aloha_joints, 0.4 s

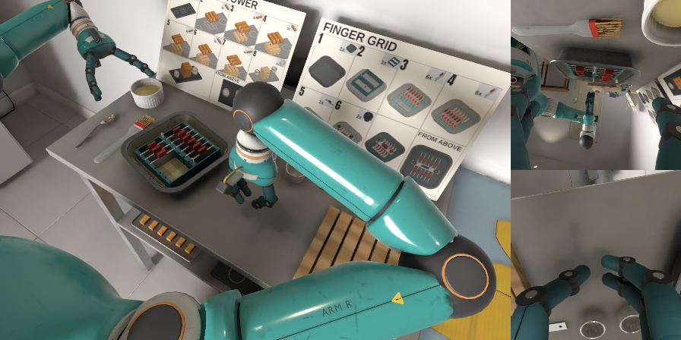R joints 111 92 -53 130 113 -97 -2, 389 -241 89, 2 3 -100, 35 94 4, 12, tips 0 -15 145, 12 14 147, -12 14 147. L joints 119 51 -84 28 -21 112 -7, 604 164 123, -41 -77 -49, 90 -44 -5, 126, tips 0 75 146, 12 -73 146, -12 -73 146. Torso joints 339. Camera 68 -328 594, 61 15 -78, 29 -96 4
[2.082, 0.883, -1.466, 0.497, -0.366, 1.949, -0.116, 1.00, 0.000, 0.075, 0.146, 0.012, -0.073, 0.146, -0.012, -0.073, 0.146, 1.937, 1.600, -0.929, 2.260, 1.978, -1.700, -0.026, 0.10, 0.000, -0.015, 0.145, 0.012, 0.014, 0.147, -0.012, 0.014, 0.147, 0.339]

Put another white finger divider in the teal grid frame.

[2.082, 0.881, -1.466, 0.495, -0.366, 1.951, -0.117, 1.00, 0.000, 0.075, 0.146, 0.012, -0.073, 0.146, -0.012, -0.073, 0.146, 1.770, 2.087, -0.931, 2.287, 2.052, -1.592, -0.541, 0.10, 0.000, -0.015, 0.145, 0.012, 0.013, 0.147, -0.012, 0.015, 0.147, 0.339]
